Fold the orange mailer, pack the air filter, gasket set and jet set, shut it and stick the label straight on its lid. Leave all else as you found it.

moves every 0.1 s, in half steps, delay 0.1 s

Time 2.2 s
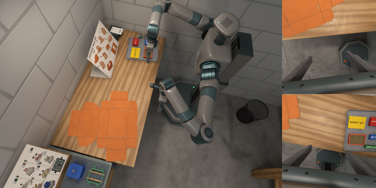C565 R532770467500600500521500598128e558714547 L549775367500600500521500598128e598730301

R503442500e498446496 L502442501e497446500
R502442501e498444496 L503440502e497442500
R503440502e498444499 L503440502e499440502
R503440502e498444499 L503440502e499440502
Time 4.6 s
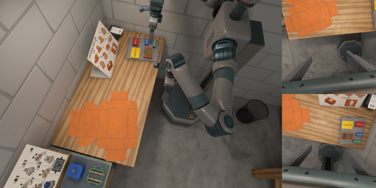C565 R532717467500600500521500598128e558661547 L549722367500600500521500598128e598677301

R503444502e497446498 L503444502e500442500
R504448501e497446498 L504448501e500442500
R504456501e497452498 L504454501e500448500
R504466501e497464498 L504464501e502460501
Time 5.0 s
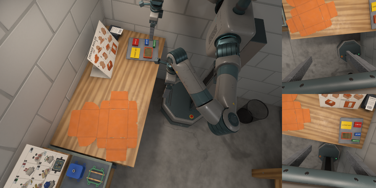C565 R532708467500600500521500598128e558652547 L549713367500600500521500598128e598668301

R503476502 L503476502
hold
hold
hold
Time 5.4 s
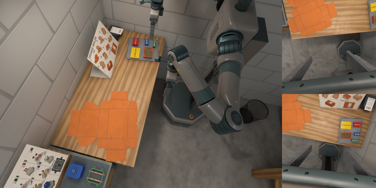C565 R532705467500600500521500598128e558647547 L549710367500600500521500598128e598663301

hold
hold
B500501500
B500505499
B500510498
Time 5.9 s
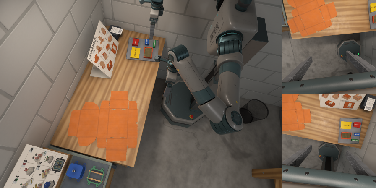C565 R532705467500600500521500598128e558647547 L549710367500600500521500598128e598663301

L501498498 B501516497
B501521496
B502526496
B502530495
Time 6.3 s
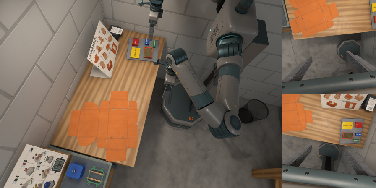C565 R530705461500600500522500598128e557647542 L546710361500600500522500598128e595664296

B502535494
B502539492
B502543492
B502546492
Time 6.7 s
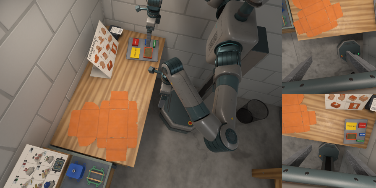C565 R526705449500600500524500597128e555647530 L540710349500600500524500597128e588663283

B502550491
B503554490
B503557490
B503559490
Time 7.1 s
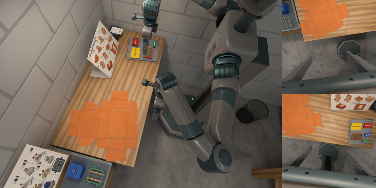C565 R521705431500600500526500596128e552647512 L532710331500600500526500597128e578663265

B503561489
B504563488
B504564488
B504565488
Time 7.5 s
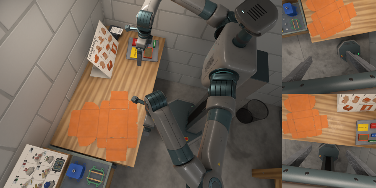C565 R513705411500600500529500596128e547647491 L521710310500600500529500596128e565663243

B503566488
B503566488
B504566488
B504565489
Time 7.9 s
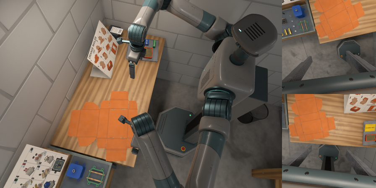C565 R504705389500600500533500594128e541647469 L508710288500600500533500594128e550663220

B504564489
B503562489
B503561489
B503558489
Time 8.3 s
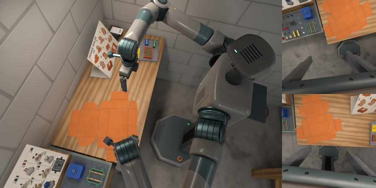C565 R494705368500600500536500593128e534647447 L495710267500600500536500593128e535663197

B503556490
B503552490
B503549491
B503546492
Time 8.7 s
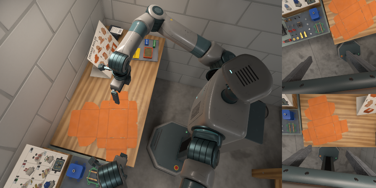C565 R486705351500600500539500592128e527647427 L483710250500600500539500592128e521663178

B502542493
B502537493
B501533494
B501529495
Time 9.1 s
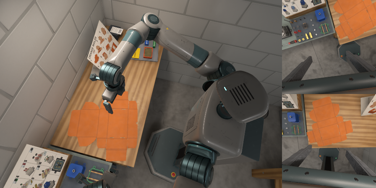C565 R479705338500600500541500591128e522647413 L474710237500600500541500591128e510663164

B501524496
B501519496
B501514497
B501508498
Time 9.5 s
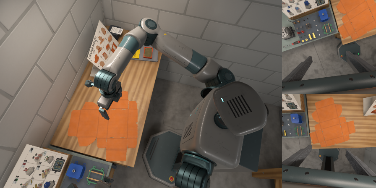C565 R475705331500600500542500591128e519647405 L469710230500600500542500591128e503663156

hold
hold
hold
hold
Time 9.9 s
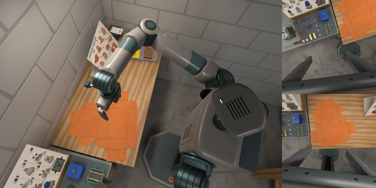C565 R475705331500600500542500591128e518647403 L469710230500600500542500591128e502663155

hold
hold
hold
hold
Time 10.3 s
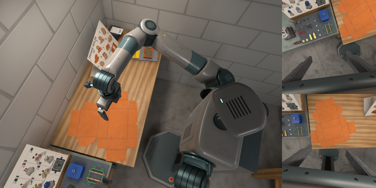C565 R474705330500600500542500591128e518647403 L468710229500600500542500591128e502663155

hold
R496526499482530494500 L494518524
R486552492463558486500 L481542544e469476524
R475574490449582478500 L471560561e452470539
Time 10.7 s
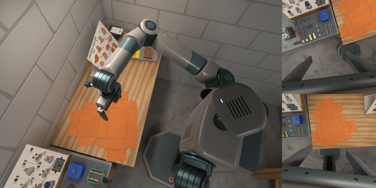C565 R474706330502600496548503587128e518648404 L468711231500600500542500591128e501663155

R471578492445590473497 L465566569e444480543
R469576494446592468500 L466568570
R472572494448592462500 L467568568502502501500
R472568494449590458500 L471568566502506501500
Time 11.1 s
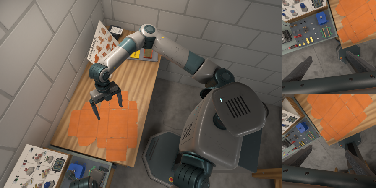C565 R469719329507593464586513550125e521665414 L462722242501600499542500591128e493658162

R471568495449588455497 L471566564502510501500
R468568498448586452500 L470566565502514501500
R465570503448584450500 L467568568502518501500
R464568508449584445500 L467568568503520500500
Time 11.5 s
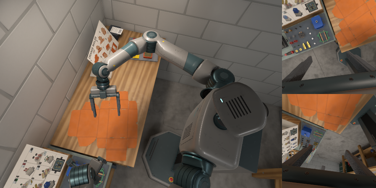C565 R463731327504577436600495500122e527684423 L456734252501600499547500588128e483655171

R465570509449582445497e552608528 L469568567503520500500
R465570509448580442500e556604523 L468568564502520501500
R467572510447578441500e559604518 L468568564502518501500
R467574513445576440500 L470570565502518501500
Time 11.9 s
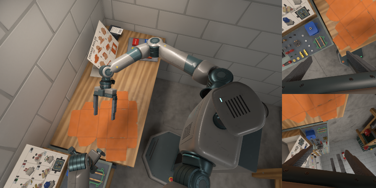C565 R457743328491556417583459463119e535701428 L450745263501600500557499582128e473656182

R468576516445576440497 L470570565502518501500
R469578517445574440500 L470572565502518501500
R472578516442574440500 L470570562502518501500
R477578517441572439500 L470572562502520501500
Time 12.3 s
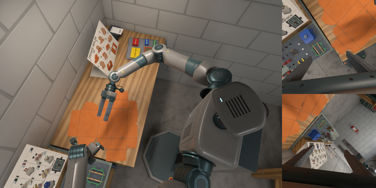C565 R451755331470536412543422454116e545718430 L445757274502600500565499576128e465659195

R478578519441572439497 L470572562503520500500e460536581
R484580518440572441500 L471572561503520500500e464536583
R485582519440572441500 L471574561502518501500
R490582520440572441500 L469574560502520501500
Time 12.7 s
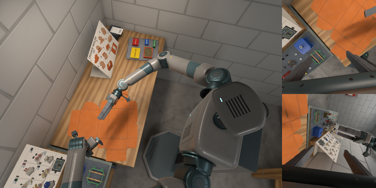C565 R447769333444521420497403476113e556733428 L439770284503600501573498568128e458664207

R493580522438572440497 L469574560502520501500
R499578522437570441500 L469574557502520501500
R503580522437570441500 L469574557502520501500
R506576525438570442500 L467576556502520501500e485556579
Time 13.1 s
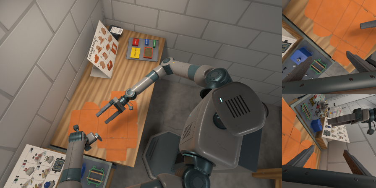C565 R446782337423519440462410520110e566745424 L434782293503600501580497559128e454672220

R510574526438572442500 L467576556502520501500e488560581
R517574523440572441500 L466576557502520501500e492560582
R526574522440572441500 L466576554502520501500e496566580
R535574520441572439500 L467574553502520501500e499566583
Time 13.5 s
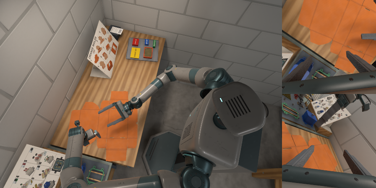C565 R447794341411531465453440565110e573756416 L428795303503600501587497550128e452681233

R549576518445574437500 L468572551502518501500
R566576516449574435500 L472566549502516501500
R585576515456572433500 L476562544502514501500
R601572513463566433500 L478558541502512501500
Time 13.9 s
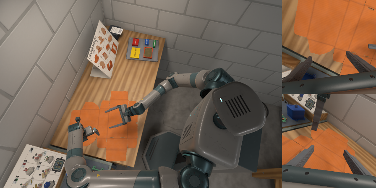C565 R455807344417555488473480594110e577765406 L422807311504600501591496540128e452691245

R606564513472556438500 L479552537502512501500
R581542510483538457500 L488536526
R546520505 L495518514
R518506503
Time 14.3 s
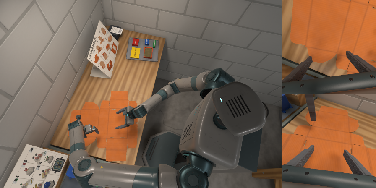C565 R470817346436577499499500600110e580770397 L419816317504600501594495535128e454701254

hold
R502498501501500498500
R500498500
L503498500
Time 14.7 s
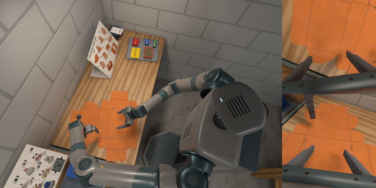C565 R471817346438579500501500600110e581771397 L419816317504600502594496535128e454702255

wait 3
R503496500 L503496500
hold
hold
L504496501
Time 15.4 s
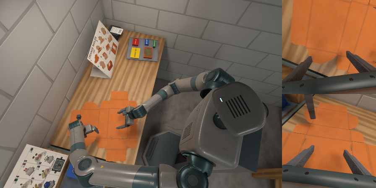C565 R471817346438579500501500600110e580771396 L419816317504600502594496535128e454701255

hold
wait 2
R502524501500500503500e503500500 L503508500
R500548500499500504500e511504496 L503518500
R500566500498500506500e516508489 L506526499
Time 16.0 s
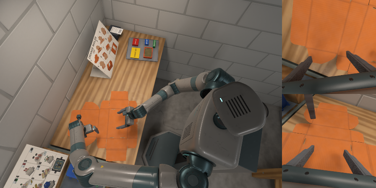C565 R471819346438578500501500600110e580771396 L419816317504600502594496535128e454701255

R500564500500500507500e517510485 L506528502499500502500
R511552499 L506526502
R523536500 L506528502
R541520499 L506528499
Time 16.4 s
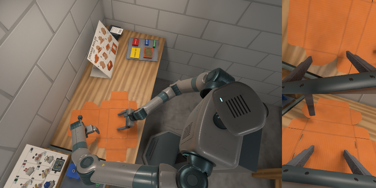C565 R471829346435576500501500600110e583772395 L420821317503600501594496535128e455705257

R564516499 L504528501
R581516500 L504528501
R584518499 L506528502
R566518500
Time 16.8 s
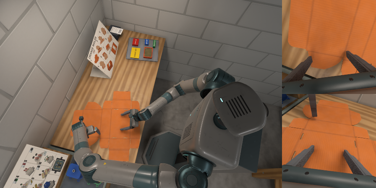C565 R478829346433574500501500600110e591773395 L420826317504600501594496535128e457709259

L503508502
hold
hold
hold
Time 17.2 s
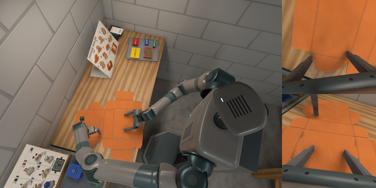C565 R483829346433574500500500600110e597774396 L420828317503600501594497535128e458711260

hold
R507520500 L498508499
R502522501 L497516498
R500524503 L501518498
L506510502
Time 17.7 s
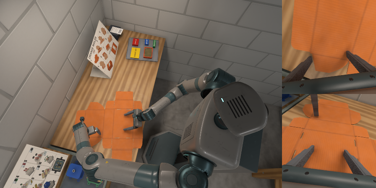C565 R483829346433575500500500600110e596774396 L420830317503600501594497535128e458712260

L509504505
L511500506e498494506
L512500504
hold
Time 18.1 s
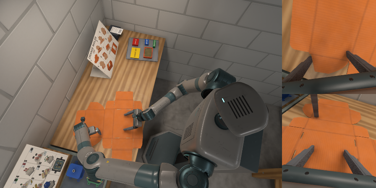C565 R483829346434575500500500600110e596774396 L421831317502600501594497535128e459713261

hold
hold
L512492504
L512484504
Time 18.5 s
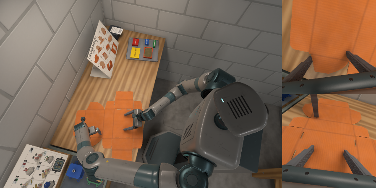C565 R483829346434575500500500600110e596774396 L421831317502600501594498535128e458712261

L514470505
L515460507
L521446506
L527438508
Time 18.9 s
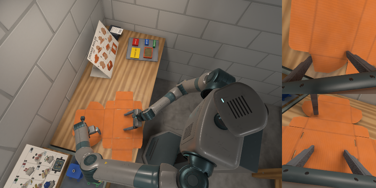C565 R483829346434575500500500600110e596774396 L421826317502600501594498535128e457709259

L534436508501498496500e483448479
L540440511
L539454512
L533472510
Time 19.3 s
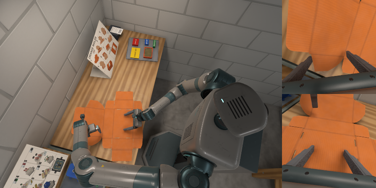C565 R483829346434575500500500600110e596774396 L423816318500600500593499536128e454700256

L511510506
L489546501503504492500
L476576499503504490500
L474586498504504488500
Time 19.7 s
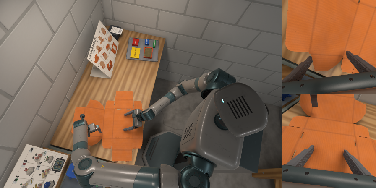C565 R483829346434575500500500600110e595774396 L423817318501600501593498536128e454700255

L483572499
L491552498
L506530502501498498500
L515514504e504504508
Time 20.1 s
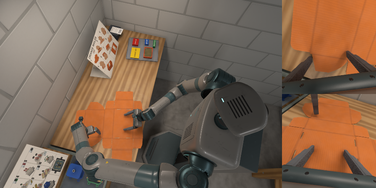C565 R483829346434575500500500600110e596774396 L420829318507600502594493534128e458712261

L515496504501498498500
L515482504502500497500
L516460505508498496500
L521438506517496498500
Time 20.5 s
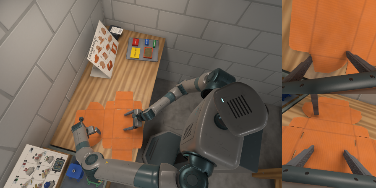C565 R483829346434575500500500600110e596774396 L421828318506600503594493535128e458712260

L526420505528496499500
L535408504538500499500e478442377
L546398503546504495500e490446356
L556398500549510492473
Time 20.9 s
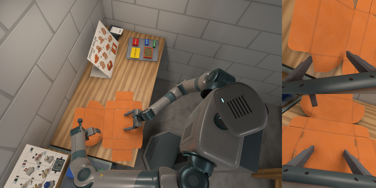C565 R483829346434575500500500600110e596774396 L423815318504598519594490534128e454703246

L563434493545522491500
L569482490537534491460
L549520485529536495473
L542538492524534496470
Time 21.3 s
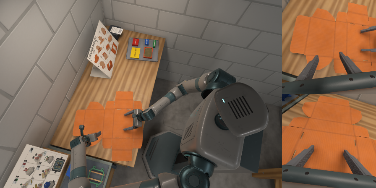C565 R483829346434575500500500600110e595774396 L432806316511591540596480518074e456700225

L533546503519524495500
L526550515515516494473
L522552524510510493500
L519552527509506495500e512548530
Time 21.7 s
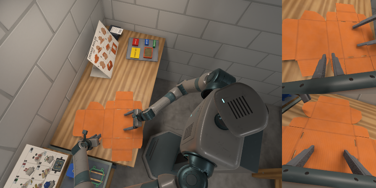C565 R483829346434575500500500600110e595774396 L438814317520586548597476502020e459711221

L514538521e509532525
hold
hold
hold
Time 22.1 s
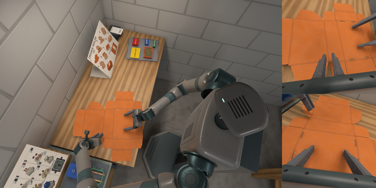C565 R483829346434575500500500600110e595774396 L440819320522584550597474500020e461717225

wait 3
L497502500
hold
hold
L499500502
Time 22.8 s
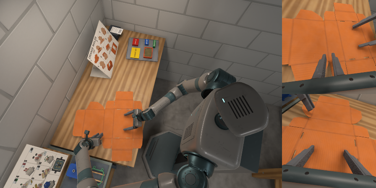C565 R483829346434575500500500600110e595774396 L439820320522584550597474500020e461717225

hold
hold
L478502499483494502528
L456502494468486506540
L438502495457480507538
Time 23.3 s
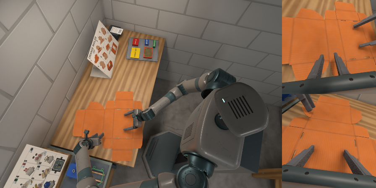C565 R483829346434575500500500600110e595774396 L438820320521586547597475502053e461717226

L432502493451476508540
L431502492450476509528
L432500490450476509524
L437504490453478509500
